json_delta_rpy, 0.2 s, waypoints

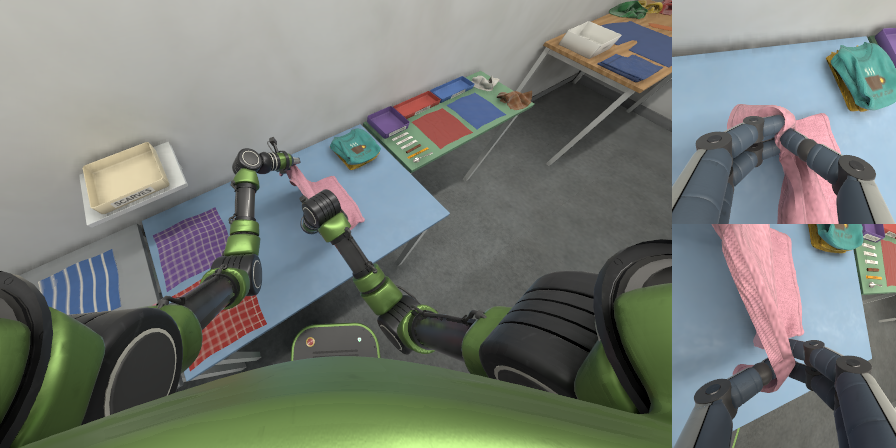R 509 8 982, 53 -30 -79, 33 -79 52, 0, tips 0 -4 141, 12 7 145, -12 8 145. L 758 150 983, 61 -13 -78, 8 -97 23, 0, tips 0 5 141, 12 -7 145, -12 -7 144. Base. Camera 99 -2 1693, 47 -2 -88, -4 -100 0

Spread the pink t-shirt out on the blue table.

{"right": {"position": {"x": -20.0, "y": 33.4, "z": -31.8}, "rotation": {"roll": -0.9, "pitch": 2.6, "yaw": -0.5}, "thumb": {"thumb_x": 0.0, "thumb_y": 11.6, "thumb_z": -6.0}, "index": {"index_x": 0.0, "index_y": -11.8, "index_z": -5.3}, "middle": {"middle_x": 0.0, "middle_y": -11.8, "middle_z": -5.3}}, "left": {"position": {"x": -18.3, "y": 34.5, "z": -32.9}, "rotation": {"roll": 1.4, "pitch": -1.0, "yaw": -1.5}, "thumb": {"thumb_x": 0.0, "thumb_y": -11.8, "thumb_z": -6.1}, "index": {"index_x": 0.0, "index_y": 11.8, "index_z": -5.5}, "middle": {"middle_x": 0.0, "middle_y": 10.6, "middle_z": -4.9}}, "base": {"forward": 0.0, "left": -0.1, "turn_left": 0.0}}
